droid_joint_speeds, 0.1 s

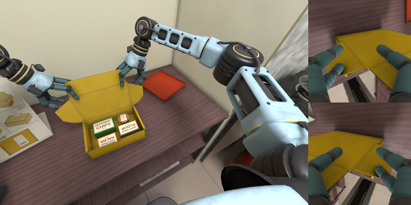R joints 94 34 -87 69 -67 82 -60, 578 -120 217, -1 45 -89, 7 -89 -45, 53, tips 19 -35 131, 19 34 131, -19 36 131, -19 -34 131. L joints 84 34 -70 71 -79 88 -56, 576 119 217, 0 -45 -89, -6 -89 45, 53, tips 19 35 131, 19 -34 131, -19 -36 131, -19 34 131. Torso joints 674. Base. Camera 128 -34 573, 61 -28 -74, -42 -91 0

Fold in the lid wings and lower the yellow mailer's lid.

[0.06, 0.14, -0.10, 0.43, -0.11, -0.22, 0.93, 0.52, 0.000, 0.000, 0.000, 0.000, 0.000, 0.000, 0.000, 0.000, 0.000, 0.000, 0.000, 0.000, 0.01, 0.16, -0.12, 0.42, -0.04, -0.23, 0.91, 0.52, 0.000, 0.000, 0.000, 0.000, 0.000, 0.000, 0.000, 0.000, 0.000, 0.000, 0.000, 0.000, 0.004, 0.000, 0.000, 0.00]
